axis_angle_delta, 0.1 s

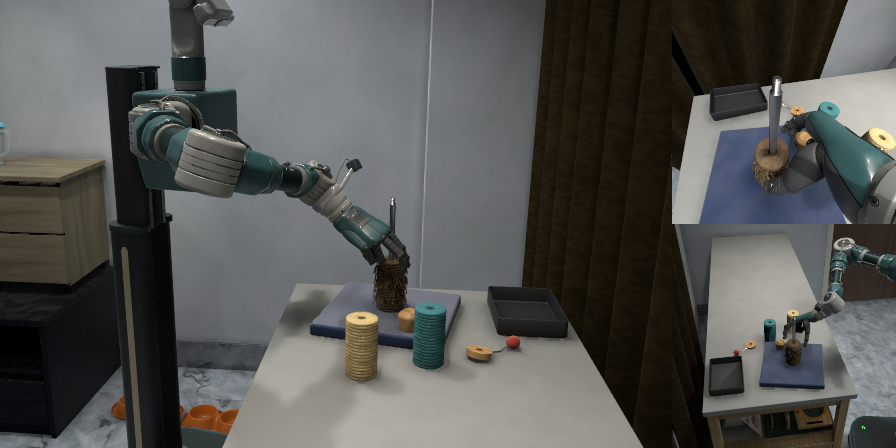R 522 -55 139, 24 43 -87, 88 -48 1, 81, tips 15 0 125, 23 94 126, 6 98 126, -10 41 66, -21 39 60. Base. Camera 817 -1363 574, -29 92 -26, 95 30 1

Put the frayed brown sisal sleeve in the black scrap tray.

position: 0.4 0.9 -1.7; rotation: 0.16 -0.99 -0.01 0.1; gripper: 6.6; thumb: 0.0 0.8 0.0; index: 0.0 -1.0 0.0; middle: 0.0 -1.1 0.0; ring: 0.0 0.0 -0.1; little: 0.0 0.0 0.0
base: 0.0 0.0 0.0
